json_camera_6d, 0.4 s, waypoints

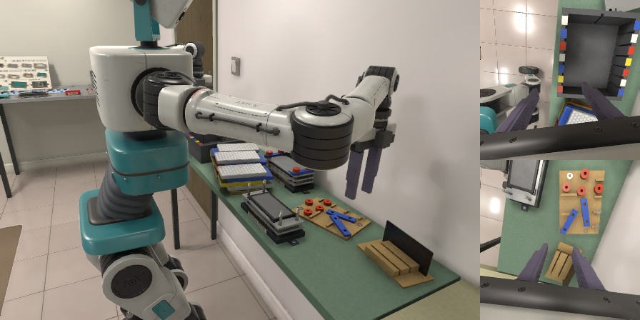R 288 73 771, -3 93 37, 83 -18 52, 51. L -175 -167 1276, -3 93 37, 76 -22 61, 91. Base. Camera 500, 2 -93 -37
{"right": {"position": [0.288, 0.073, 0.771], "rotation": [-0.550, -0.326, 0.769, 0.835, -0.182, 0.519], "gripper": 0.051}, "left": {"position": [-0.175, -0.167, 1.276], "rotation": [-0.648, -0.298, 0.701, 0.762, -0.221, 0.609], "gripper": 0.091}, "base": [0.000, 0.000, 0.000]}

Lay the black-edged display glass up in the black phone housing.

{"right": {"position": [0.371, 0.106, 0.710], "rotation": [-0.390, -0.350, 0.852, 0.920, -0.122, 0.371], "gripper": 0.021}, "left": {"position": [-0.175, -0.167, 1.276], "rotation": [-0.641, -0.300, 0.706, 0.767, -0.220, 0.603], "gripper": 0.091}, "base": [0.000, 0.000, 0.001]}
